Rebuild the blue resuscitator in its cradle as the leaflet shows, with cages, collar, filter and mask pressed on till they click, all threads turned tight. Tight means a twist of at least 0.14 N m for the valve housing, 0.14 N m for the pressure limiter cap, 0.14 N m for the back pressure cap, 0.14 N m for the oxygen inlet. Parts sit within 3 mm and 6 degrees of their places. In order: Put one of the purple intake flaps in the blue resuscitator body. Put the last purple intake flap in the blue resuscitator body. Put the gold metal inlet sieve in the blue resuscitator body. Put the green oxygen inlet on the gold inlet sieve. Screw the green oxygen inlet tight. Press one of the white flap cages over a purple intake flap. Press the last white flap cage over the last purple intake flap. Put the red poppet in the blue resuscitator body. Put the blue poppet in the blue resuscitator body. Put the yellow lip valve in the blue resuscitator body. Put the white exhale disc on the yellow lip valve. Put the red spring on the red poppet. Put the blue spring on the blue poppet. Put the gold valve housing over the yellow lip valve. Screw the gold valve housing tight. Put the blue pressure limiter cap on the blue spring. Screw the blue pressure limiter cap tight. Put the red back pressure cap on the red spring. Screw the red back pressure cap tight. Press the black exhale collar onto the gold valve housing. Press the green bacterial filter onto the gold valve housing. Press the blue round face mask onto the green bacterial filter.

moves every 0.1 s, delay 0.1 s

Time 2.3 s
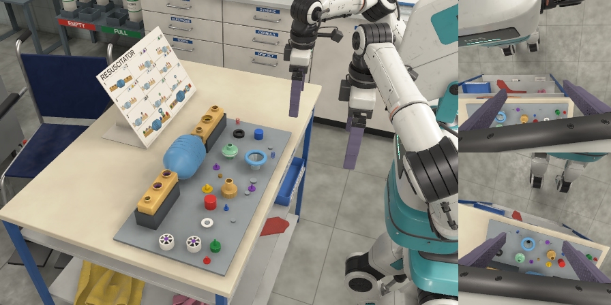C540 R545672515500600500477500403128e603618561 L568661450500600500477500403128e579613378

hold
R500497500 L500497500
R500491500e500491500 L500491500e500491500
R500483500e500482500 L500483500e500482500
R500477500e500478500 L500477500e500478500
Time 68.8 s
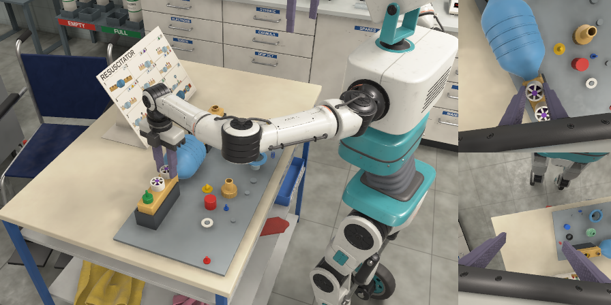C540 R558652603500600500436500423128e630599619 L451721495500600501582501443038e505649441

L500501499499500500500
hold
hold
hold
L500487500
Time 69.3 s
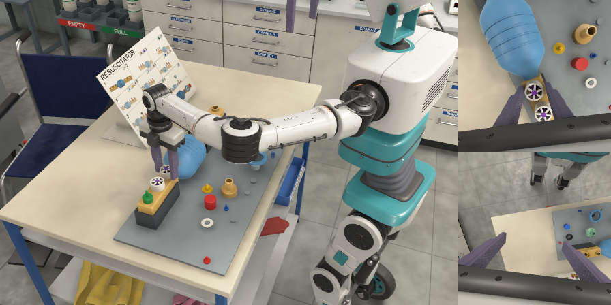C540 R557652603500600500437500423128e630599618 L451721494500600500582500443049e504648441

L500475500
L500473500
L502478498
L508483486
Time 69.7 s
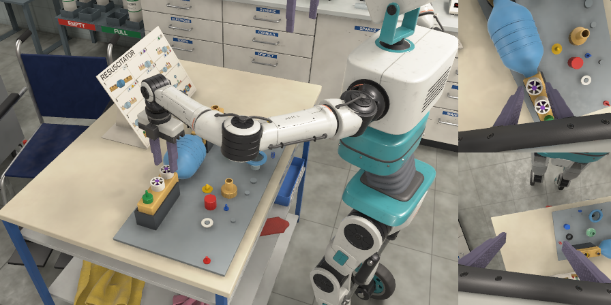C540 R557652603500600500437500423128e630599618 L451713494500600500582500443049e505647441

L515488471500500500471
L522499458
L525511452
L526518450
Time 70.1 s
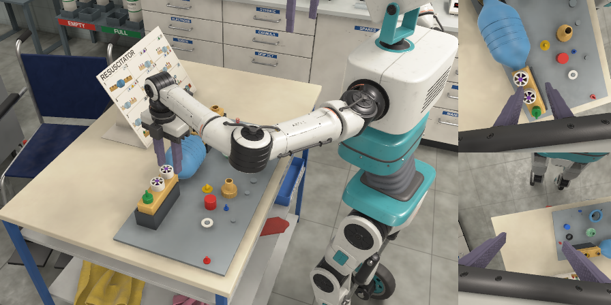C540 R557652603500600500437500423128e630599619 L457708483499600501582501443049e511648430

L526521451
L526523452
L526525452e538520474
L525526453e539522477
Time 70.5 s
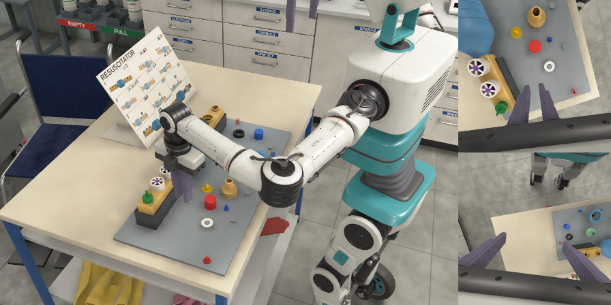C540 R557652603500600500437500423128e630599619 L468717461499600501582501443020e527656414

L524526454
L523524457
L521521462499500499500
L516517471e523507493
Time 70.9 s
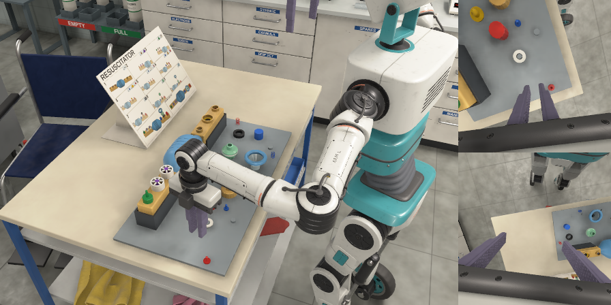C540 R557652603500600500437500423128e630599619 L478728441500600501582501443020e544664404

L510512480e516507496
L505506489
hold
L500500500
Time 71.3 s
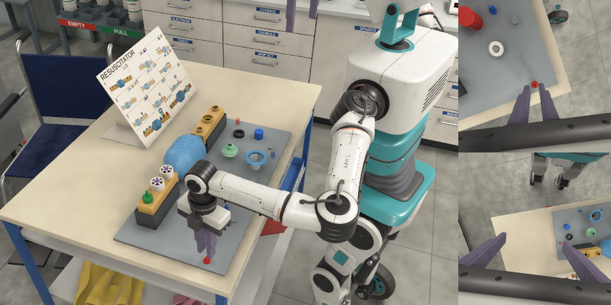C540 R557652603500600500436500423128e630599619 L483734431500600500582500443020e552666402

hold
L500501501
L499508501
L499514500
L500514500
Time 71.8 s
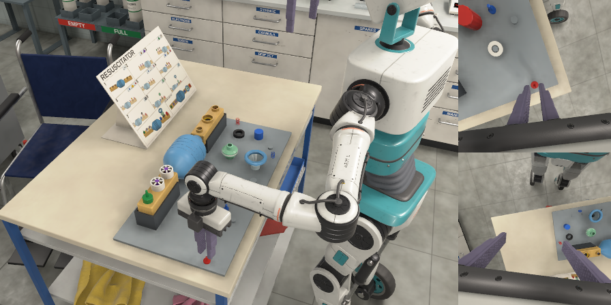C540 R557652603500600500437500423128e630599618 L483735431500600500582500443020e552666402

L500510500
L500506500
hold
hold
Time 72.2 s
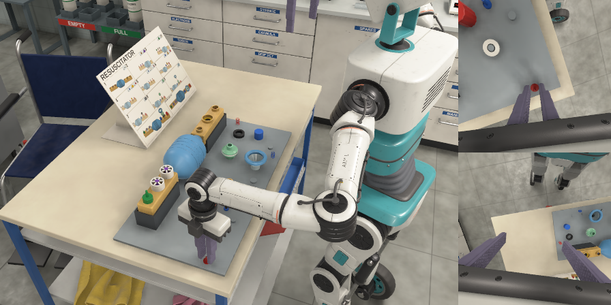C540 R557652603500600500437500423128e630599618 L483740431500600500582500443020e551666402

L500499500500500500487
hold
L500500500
hold
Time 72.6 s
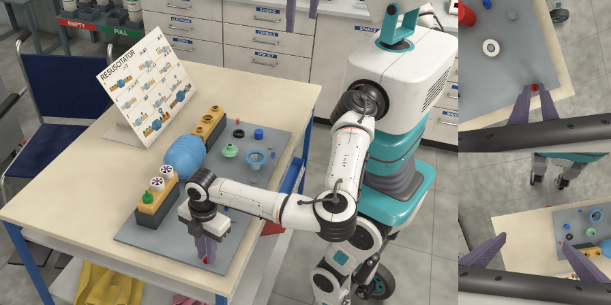C540 R557652603500600500437500423128e630599618 L483740431500600500582500443020e551666402

hold
L500500500500500500497
hold
hold
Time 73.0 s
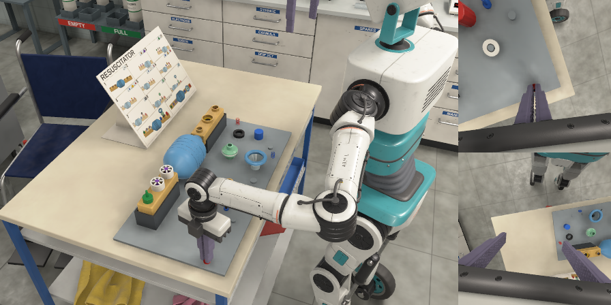C540 R557652603500600500437500423128e630599618 L483740431500600500582500443005e551666402

L500494509500496500507
L500487519500491500500
L499484531500487500500e487499504
L499485542500485500500e481498506
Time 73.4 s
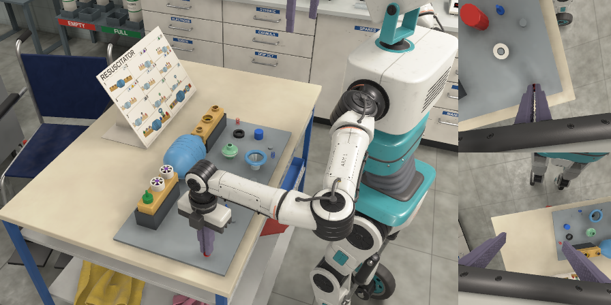C540 R557652603500600500437500423128e630599618 L483736437500600500587500451005e550665402

L499485551500484500500e474495509
L500485557501484500500
L500485559501484500500
L500486560501484500500
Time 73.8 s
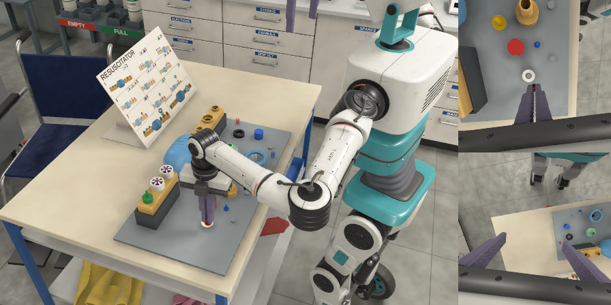C540 R557652603500600500437500423128e630599618 L483729460500600500596500473005e539663406

L499487560501484500500
L499487560501484500500
L499487560501483500500
L499488560501483500500
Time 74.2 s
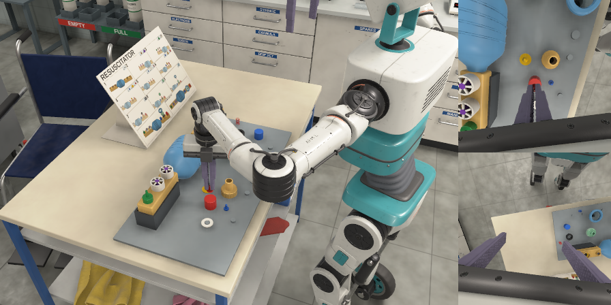C540 R557652603500600500437500423128e630599618 L483723486500600500600500497005e521654418

L500489560501484500500e466479545
L499489560501484500500e470478548
L499489560501483500500e474480552
L499490561501483500500
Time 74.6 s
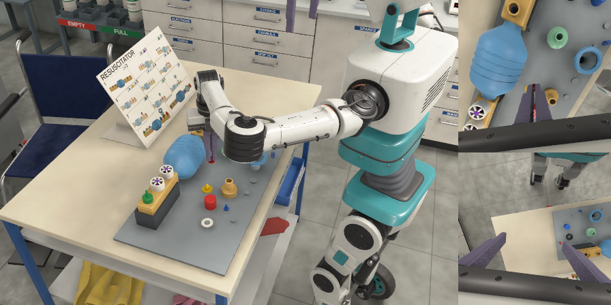C540 R557652603500600500437500423128e630599618 L484719512500600500598500522005e506645438

L499490560501484501500
L499491560501484501500
L499492561500484500500
L500492561500484500500
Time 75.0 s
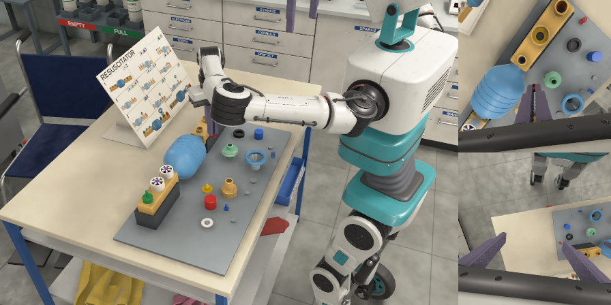C540 R557652603500600500437500423128e630599618 L484714539500600500589500546005e499639463

L500493561501485501500
L499494560501485501500e506497559
L499496556501484501500e510499557
L498499549501484501500e513501549
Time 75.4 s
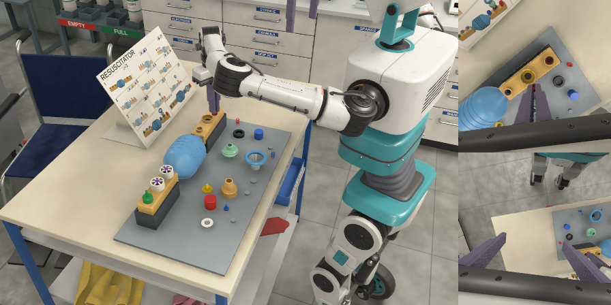C540 R557652603500600500437500423128e630599618 L484712566501600499576500565005e500637490

L499503537501487501500e512504538
L499505524501491501500
L499504511501495501500
hold
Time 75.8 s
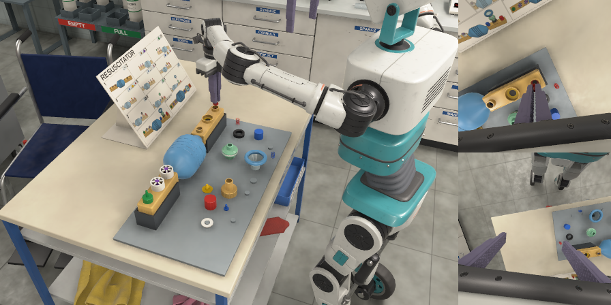C540 R557652603500600500437500423128e630599618 L485713580500600500563500578005e505639508

L499500500500500500500
L499500500
hold
L500501500
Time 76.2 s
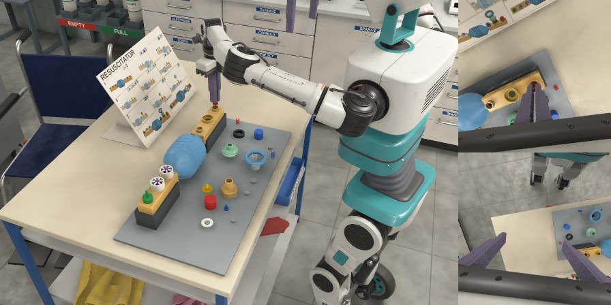C540 R557652603500600500437500423128e630599618 L484713581500600500562500578005e506639508

L499505500
L499510500
L499511501
L499508501
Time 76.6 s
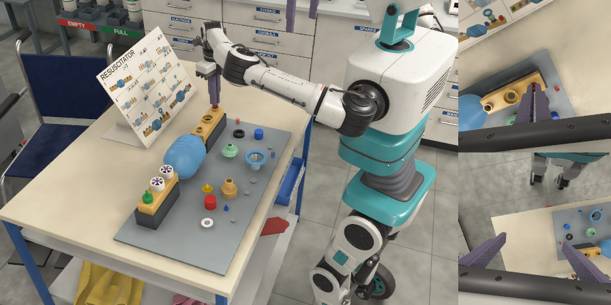C540 R557652603500600500437500423128e630599618 L484716581500600500562500578005e505640509

L500507500
L500509500
hold
hold
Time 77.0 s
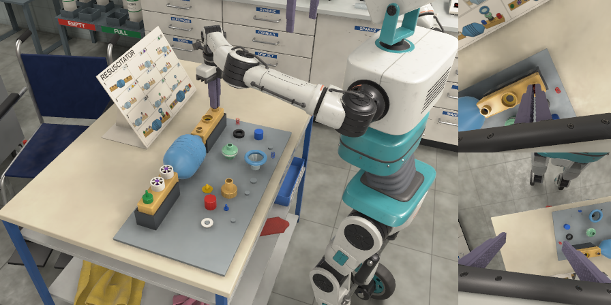C540 R557652603500600500437500423128e630599618 L484719581500600500563500578005e505642509

L500499500
hold
L500500500500500500511
hold
hold
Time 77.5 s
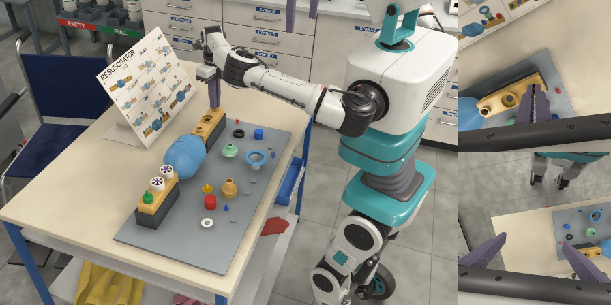C540 R557652603500600500437500423128e630599618 L484719581500600500562500578005e505642509

hold
hold
hold
L500493500
L500487497
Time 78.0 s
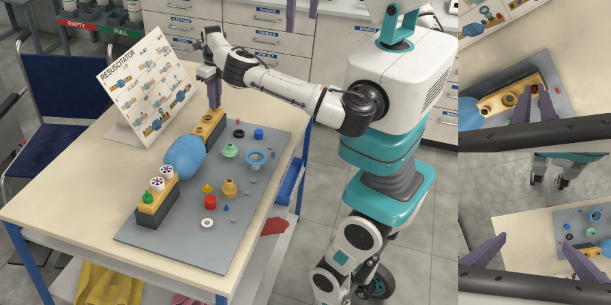C540 R557652603500600500437500423128e630599618 L484719581500600500562500578016e505642509

L502485485
L504488469500500500504
L505493453
L507498442
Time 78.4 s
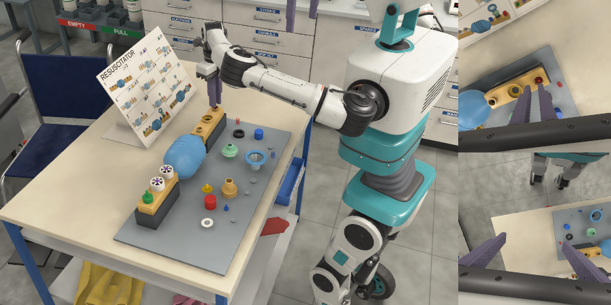C540 R557652603500600500437500423128e630599618 L485713574499600501563500578016e503638501

L508502437
L509504437499500499500
L509506437
L508508437
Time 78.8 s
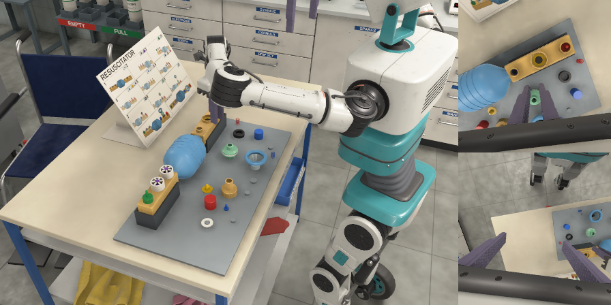C540 R557652603500600500437500423128e630599618 L488713548499600501563500578020e499636473

L508510437
L508510437e517513442
L508512437e523515442
L508513438
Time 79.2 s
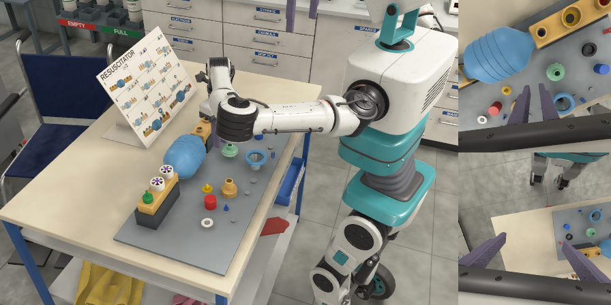C540 R557652603500600500437500423128e630599618 L490717520500600501563500578020e503641446

L508515438
L508518440
L507520446
L506522454
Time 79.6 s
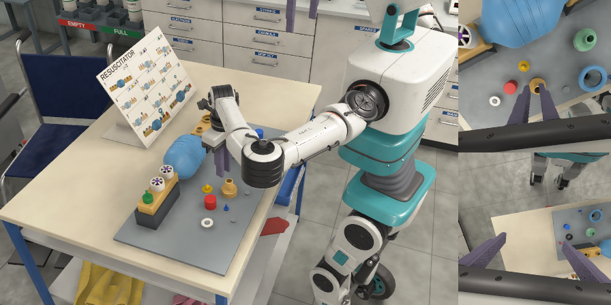C540 R557652603500600500437500423128e630599618 L493724494500600501563499578020e518652422

L504521468
L502519482
L501512492
hold
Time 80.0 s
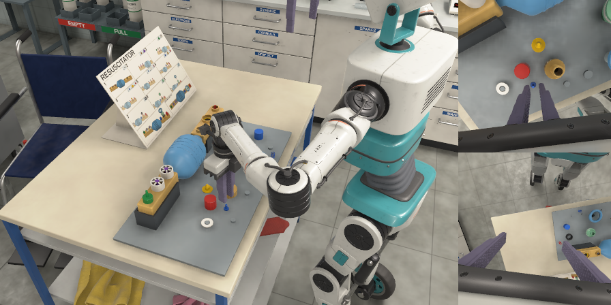C540 R557652603500600500436500423128e630599618 L495733479500600501563500578020e529659412

hold
hold
L500507500
L500514500
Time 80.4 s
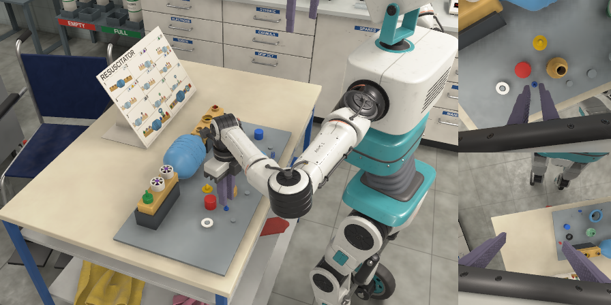C540 R557652603500600500437500423128e630599618 L495734478500600500563500578020e530659412

L500514500
L500510500
L500505500
hold
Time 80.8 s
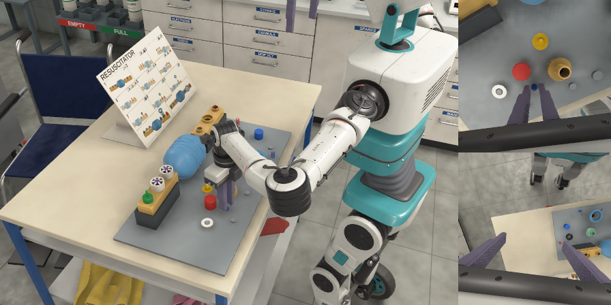C540 R557652603500600500437500423128e630599618 L495740478500600500563500578020e529659412

hold
L500500500500500500486
hold
hold
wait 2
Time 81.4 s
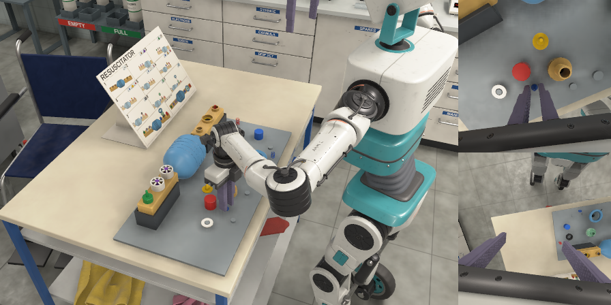C540 R557652603500600500437500423128e630599618 L495740478500600500563500578008e529659412

hold
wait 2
L499489502
L498477505
L496467513
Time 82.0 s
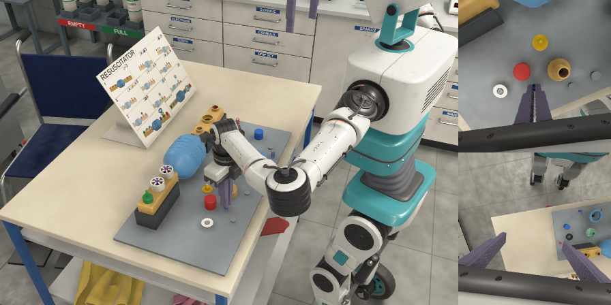C540 R557652603500600500437500423128e630599618 L495736479500600500563500578005e529659412

L492462522
L487462534
L484465545e463472537
L482471553
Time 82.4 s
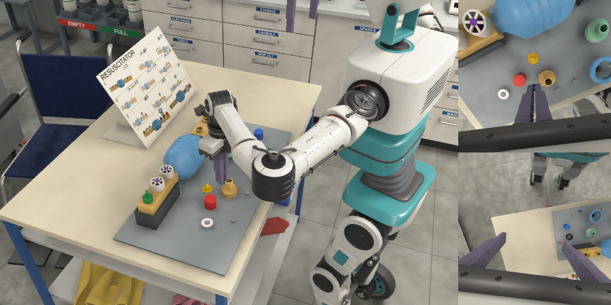C540 R557652603500600500437500423128e630599618 L491720491500600500563500578005e521654419

L480476556
L480483557
L479487559
L479492559e480483559
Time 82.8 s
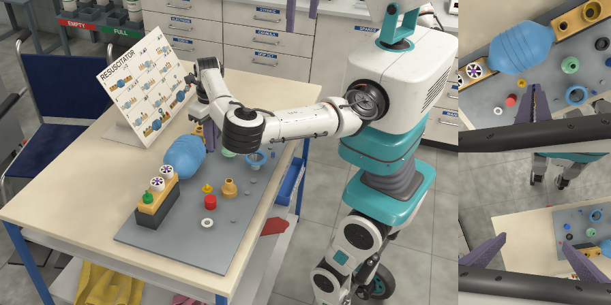C540 R557652603500600500436500423128e630599619 L483711515501600499562500578005e506641441

L479496559e485487560
L480501555e490493556
L482505549
L487510535
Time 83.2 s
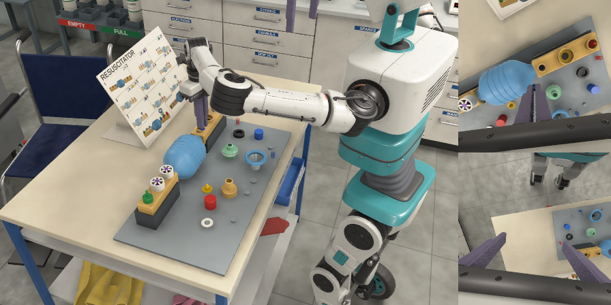C540 R557652603500600500437500423128e630599618 L475710541501600499562500578005e499636467

L492512521
L495508509
hold
hold
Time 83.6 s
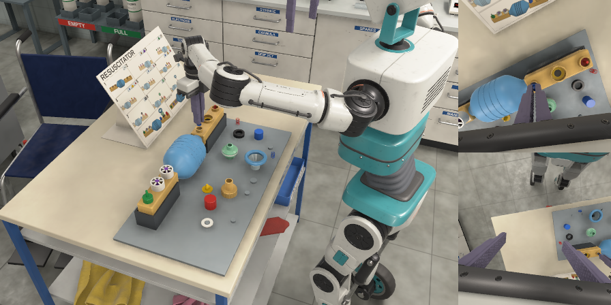C540 R557652603500600500437500423128e630599618 L472713549500600500562500578005e498638479

L500501499
hold
hold
L500500499
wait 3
L500505499
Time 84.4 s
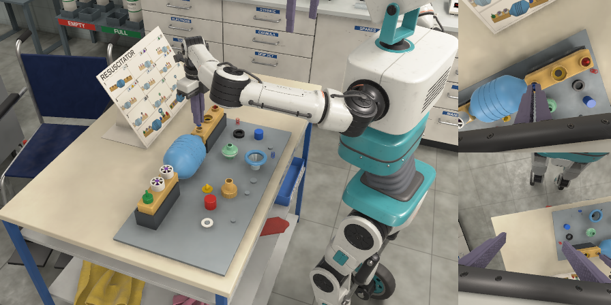C540 R557652603500600500437500423128e630599618 L472713549500600500563500578005e498638479

L501510499
L501511500
L500508501
L500507500
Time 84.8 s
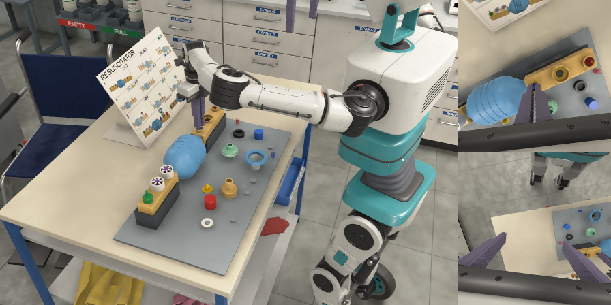C540 R557652603500600500437500423128e630599618 L472717549500600500563500578005e498639479

L500507500
hold
hold
L500500500
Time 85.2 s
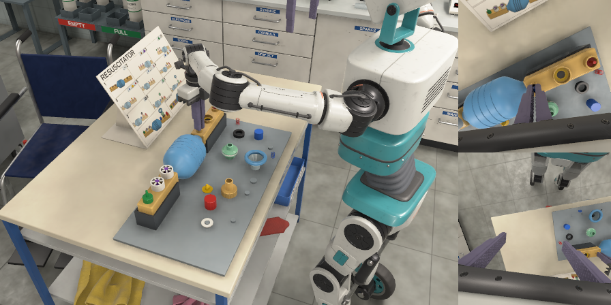C540 R557652603500600500437500423128e630599618 L472719549500600500563500578005e498640479

hold
L500500500500500500511
hold
hold
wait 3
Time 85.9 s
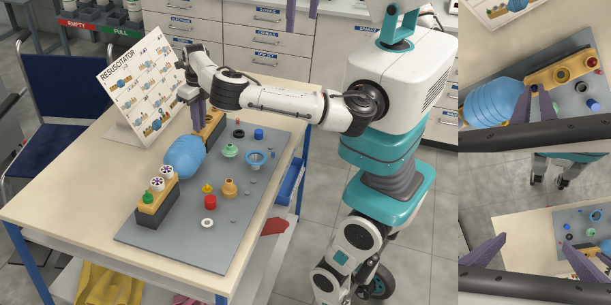C540 R557652603500600500437500423128e630599618 L472719549500600500563500578016e498640479

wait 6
L500493500
L500486498
L502479488
L505477475500500500512
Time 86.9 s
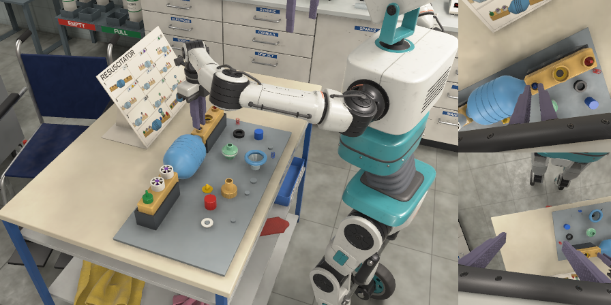C540 R557652603500600500437500423128e630599618 L472715548500600500563500578016e498639478

L508481457
L510488443
L511498437
L511508438e517511442
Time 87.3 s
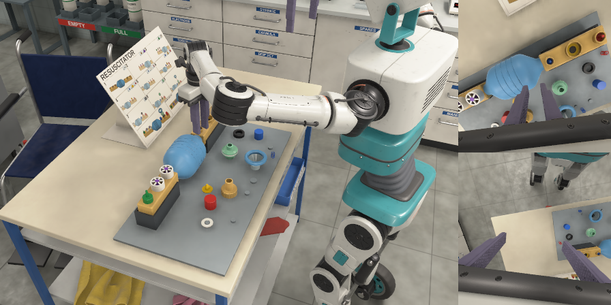C540 R557652603500600500437500423128e630599619 L475708528499600501563500578028e500637460

L510522442e519515449
L510535450
L507544463
L504545477
